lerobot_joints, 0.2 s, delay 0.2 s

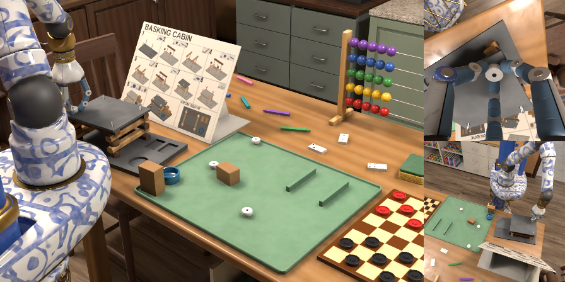R joints -55 33 -31 114 26 40 -12, 422 207 131, 0 0 -100, 95 32 0, 21, tips 0 -18 146, 16 8 146, -16 9 146. Torso joints 532. Base. Camera -786 -801 840, 79 37 -48, 41 -91 -4
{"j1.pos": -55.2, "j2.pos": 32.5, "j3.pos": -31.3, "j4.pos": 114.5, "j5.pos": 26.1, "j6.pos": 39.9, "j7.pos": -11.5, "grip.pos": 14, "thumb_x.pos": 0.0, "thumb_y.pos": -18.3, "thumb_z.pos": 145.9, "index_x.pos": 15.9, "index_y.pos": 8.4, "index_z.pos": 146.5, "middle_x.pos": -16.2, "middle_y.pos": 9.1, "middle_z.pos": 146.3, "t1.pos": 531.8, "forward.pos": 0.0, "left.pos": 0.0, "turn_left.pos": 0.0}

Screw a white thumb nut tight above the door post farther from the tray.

{"j1.pos": -65.1, "j2.pos": 36.8, "j3.pos": -44.5, "j4.pos": 114.6, "j5.pos": 37.6, "j6.pos": 43.8, "j7.pos": 32.1, "grip.pos": 4, "thumb_x.pos": 0.0, "thumb_y.pos": -10.8, "thumb_z.pos": 142.7, "index_x.pos": 4.7, "index_y.pos": 3.0, "index_z.pos": 141.1, "middle_x.pos": -6.6, "middle_y.pos": 3.8, "middle_z.pos": 141.6, "t1.pos": 531.6, "forward.pos": 0.1, "left.pos": 0.1, "turn_left.pos": 0.0}
